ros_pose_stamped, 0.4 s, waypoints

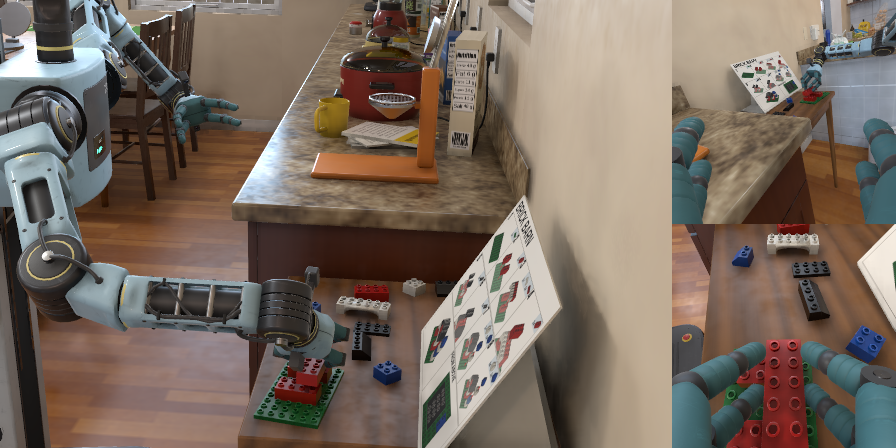R 495 -380 70, 23 73 -64, 95 -30 0, 25, tips 18 -21 131, 19 20 131, -19 22 132, -19 -22 131. L 283 339 242, 42 -91 -7, -89 -40 -21, 112, tips 19 66 131, 19 -66 131, -19 -66 131, -19 66 131. Base. Camera 432 -1496 682, 7 94 -35, 100 -7 3
right_pose: {position: {x: 0.4953, y: -0.3798, z: 0.0703}, orientation: {x: -0.729, y: -0.538, z: -0.341, w: 0.250}}
right_gripper: {position: 0.0245}
right_thumb: {thumb_x: 0.0185, thumb_y: -0.0207, thumb_z: 0.1311}
right_index: {index_x: 0.0186, index_y: 0.0200, index_z: 0.1313}
right_middle: {middle_x: -0.0186, middle_y: 0.0220, middle_z: 0.1316}
right_ring: {ring_x: -0.0186, ring_y: -0.0219, ring_z: 0.1311}
left_pose: {position: {x: 0.2834, y: 0.3388, z: 0.2419}, orientation: {x: 0.572, y: -0.456, z: 0.610, w: 0.305}}
left_gripper: {position: 0.1117}
left_thumb: {thumb_x: 0.0186, thumb_y: 0.0661, thumb_z: 0.1310}
left_index: {index_x: 0.0186, index_y: -0.0661, index_z: 0.1310}
left_middle: {middle_x: -0.0186, middle_y: -0.0661, middle_z: 0.1310}
left_ring: {ring_x: -0.0186, ring_y: 0.0661, ring_z: 0.1310}
base: {forward: 0.0000, left: 0.0000, turn_left: 0.000}

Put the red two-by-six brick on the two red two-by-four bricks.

right_pose: {position: {x: 0.4946, y: -0.3806, z: 0.0677}, orientation: {x: -0.731, y: -0.538, z: -0.340, w: 0.247}}
right_gripper: {position: 0.0248}
right_thumb: {thumb_x: 0.0185, thumb_y: -0.0209, thumb_z: 0.1312}
right_index: {index_x: 0.0186, index_y: 0.0210, index_z: 0.1306}
right_middle: {middle_x: -0.0186, middle_y: 0.0130, middle_z: 0.1286}
right_ring: {ring_x: -0.0186, ring_y: -0.0127, ring_z: 0.1291}
left_pose: {position: {x: 0.2830, y: 0.3391, z: 0.2418}, orientation: {x: 0.571, y: -0.456, z: 0.610, w: 0.305}}
base: {forward: -0.0002, left: 0.0006, turn_left: 0.000}
